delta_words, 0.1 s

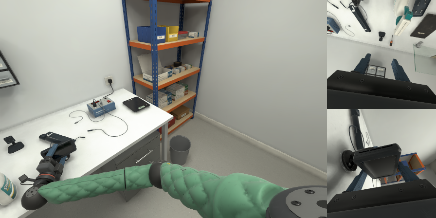R -528 588 474, -16 -5 99, -3 -100 -6, 87. L -658 294 345, -50 71 49, -70 0 -71, 60. Base. Camera 1433, 0 55 83, 100 -1 0

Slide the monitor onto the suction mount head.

R left 4 tipaway 0 close 17 L right 0 tipaway 0 B500500500
